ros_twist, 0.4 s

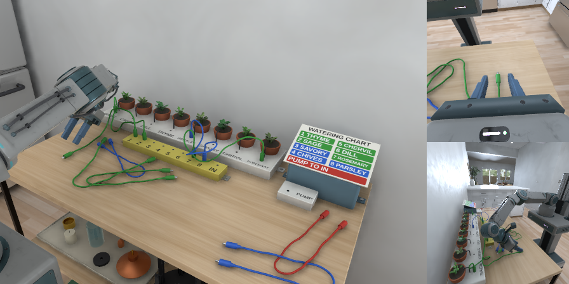R 530 276 60, -76 2 -65, 1 100 1, 44. Base. Camera -76 -588 625, 75 42 -51, 51 -86 4

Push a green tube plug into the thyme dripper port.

twist: {linear: {x: -0.037, y: -0.001, z: -0.080}, angular: {x: 0.00, y: 0.03, z: 0.02}}
gripper: {position: 0.032}
cmd_vel: {linear: {x: 0.000, y: 0.000}, angular: {z: 0.000}}
